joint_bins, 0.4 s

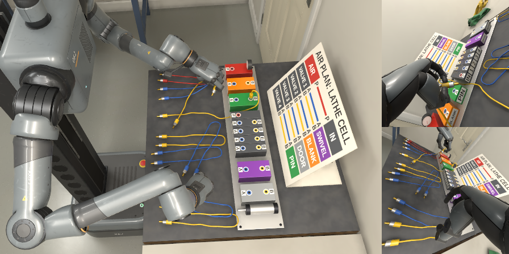R joints -15 60 7 121 84 -68 -39, 436 -348 136, -1 0 -100, 57 82 0, 39, tips 17 9 116, 27 84 117, 6 44 75, -13 40 67. L joints 3 28 -38 120 -2 -51 14, 531 71 132, 41 1 -91, -75 57 -33, 0, tips 16 -34 107, 25 -57 109, 6 -45 63, -14 -43 56. Torso joints 720. Base. Camera 451 -737 1137, -2 54 -84, 100 -4 -5

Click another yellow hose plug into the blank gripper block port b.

128 128 128 128 128 128 128 103 128 128 128 128 128 128 128 128 128 128 128 128 135 147 131 116 115 167 105 0 128 129 129 128 127 129 128 128 128 128 128 127 128 128 128 128
